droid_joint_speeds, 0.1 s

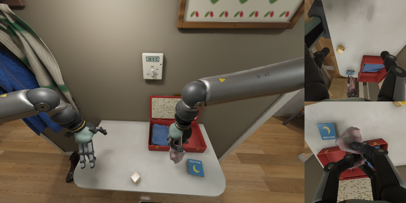R joints 119 28 -112 129 -69 15 105, 397 -102 238, 0 0 -100, 10 99 0, 0, tips 0 1 140, 23 1 144, 0 17 150, -23 0 144. L joints 123 74 -122 132 -72 13 -32, 385 287 214, 1 -24 -97, 100 0 1, 115, tips 0 68 145, 23 -101 130, 0 -65 147, -23 -101 131. Torso joints 777. Base. Camera 140 5 714, 77 4 -64, 5 -100 0

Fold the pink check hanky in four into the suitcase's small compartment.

[0.00, 0.01, 0.02, -0.01, -0.01, 0.01, 0.13, 1.00, 0.000, 0.000, 0.000, 0.000, 0.000, 0.000, 0.000, 0.000, 0.000, 0.000, 0.000, 0.000, -0.17, 0.10, 0.01, -0.06, 0.32, 0.12, -0.08, 0.15, 0.000, -0.015, -0.001, 0.000, 0.000, 0.000, 0.000, 0.014, 0.000, 0.000, 0.000, 0.000, 0.000, 0.000, 0.000, 0.00]
